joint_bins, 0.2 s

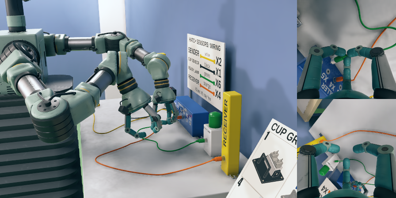R joints 42 68 -32 130 105 -130 -27, 442 -407 140, 39 -19 -90, -40 84 -36, 34, tips 0 -25 133, 21 12 132, -21 12 133. L joints 92 -5 -109 62 -98 71 -133, 566 -125 56, 8 -22 -97, -100 -4 -7, 6, tips 0 10 131, 10 -5 132, -10 -4 132. Torso joints 395. Base. Camera 242 -1378 530, 19 94 -27, 98 -20 -3

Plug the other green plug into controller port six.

127 130 129 129 128 129 128 60 128 128 128 128 128 128 128 128 128 124 124 128 113 131 129 111 4 128 128 128 128 128 128 128 128 128 128 128 128 128
